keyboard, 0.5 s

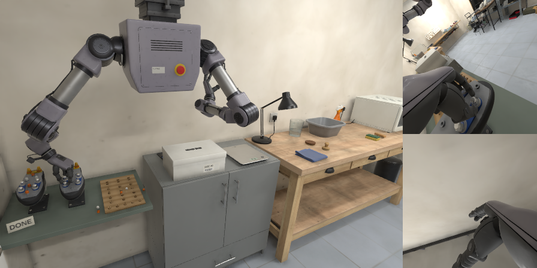R 103 149 1405, 64 -68 35, -73 -41 55, 96, tips 15 -12 123, 26 105 124, 5 106 125, -16 106 122, -40 102 103. L -643 625 979, -1 100 0, -100 -1 -6, 10, tips 14 -29 124, 22 -63 125, 5 -45 64, -12 -43 57, -28 -40 52. Base. Camera 813, 1 34 94, 100 -3 0

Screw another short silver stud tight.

L> a4 s1 q55 z2 thumb 1 -3 0 index 0 2 0 middle 0 0 7 ring 0 1 7 little 0 1 5
